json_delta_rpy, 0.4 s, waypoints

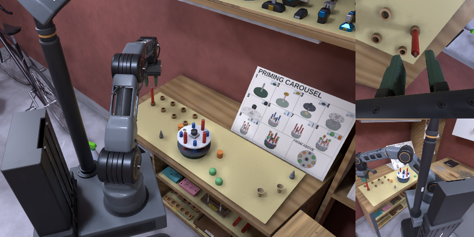R 263 522 141, -1 -1 -100, -96 29 0, 32. Base. Camera 79 -675 922, 19 74 -64, 97 -26 -2

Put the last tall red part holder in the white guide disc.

{"arm": {"position": {"x": -0.7, "y": 0.9, "z": -50.8}, "rotation": {"roll": 0.1, "pitch": 0.0, "yaw": 0.0}}}
